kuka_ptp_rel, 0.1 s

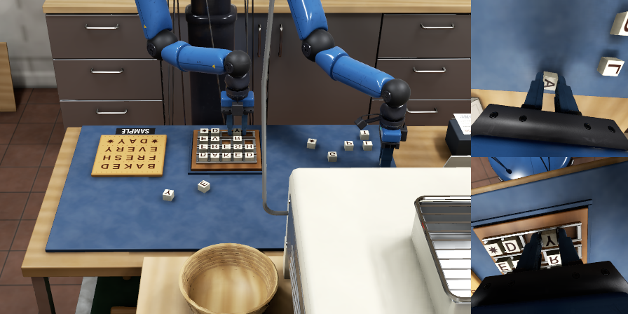R joints -46 9 97 0 -106 46, 364 79 50, 0 0 -100, 0 100 0, 32. L joints 34 26 70 0 -96 49, 503 500 35, 0 0 -100, -99 11 0, 23. Torso joints 771. Base. Camera 2104 35 1203, -81 2 -58, 2 100 1

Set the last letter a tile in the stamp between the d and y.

R: PTP_REL {A1 0.01, A2 -0.01, A3 0.18, A4 0.00, A5 -0.17, A6 -0.01}
R: GRIP(37.8)
L: PTP_REL {A1 0.00, A2 0.01, A3 0.34, A4 0.00, A5 -0.34, A6 0.00}
L: GRIP(0.3)
